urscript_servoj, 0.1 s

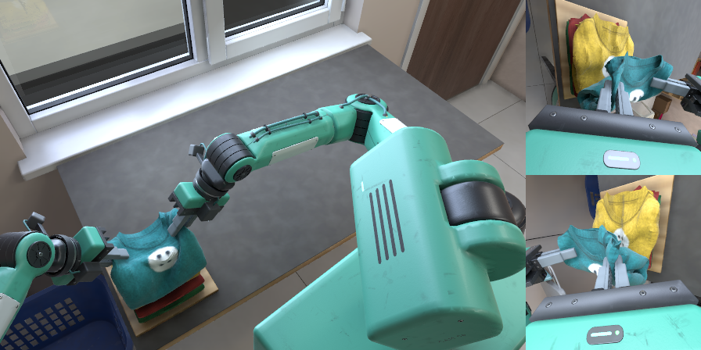R joints 74 23 -75 116 71 -67 92, 489 98 171, 15 60 -79, 1 -80 -60, 6. L joints 83 69 -83 119 110 -61 37, 503 222 169, 6 -60 -80, -14 -79 59, 8. Torso joints 509. Base. Camera 11 262 921, 50 -41 -77, -62 -78 2
servoj([1.2902, 0.3949, -1.3045, 2.0184, 1.2396, -1.1766, 1.6141]) # right
rq_move(240) # right
servoj([1.4404, 1.2009, -1.4491, 2.0735, 1.9272, -1.0661, 0.6467]) # left
rq_move(237) # left
set_torso([0.509])
set_base([0.000, 0.000, 0.0000])

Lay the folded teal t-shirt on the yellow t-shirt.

servoj([1.2846, 0.3981, -1.3093, 2.0047, 1.2160, -1.1637, 1.5917]) # right
servoj([1.4254, 1.1932, -1.4462, 2.0547, 1.9205, -1.0409, 0.6198]) # left
rq_move(239) # left
set_base([0.000, 0.000, 0.0003])
